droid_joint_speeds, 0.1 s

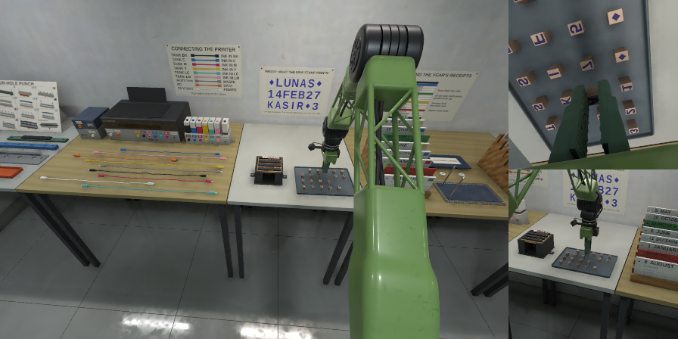R joints 5 51 94 0 34 -95, 923 -70 44, 0 0 -100, 100 1 0, 13. Torso joints 643. Base. Camera 25 200 794, 76 6 -64, 7 -100 0

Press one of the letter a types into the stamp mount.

[-0.23, -0.12, -0.03, -0.01, 0.15, 0.24, 1.00, 0.000, 0.000, 0.000, 0.00]
